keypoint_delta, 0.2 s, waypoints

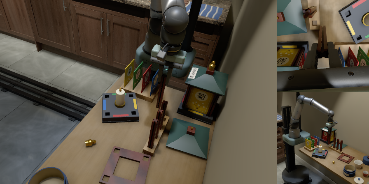R 131 466 620, 0 100 0, -94 0 34, 18. Camera 686, 5 65 76, 100 -8 0

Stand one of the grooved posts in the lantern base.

R465494530496500505505500494
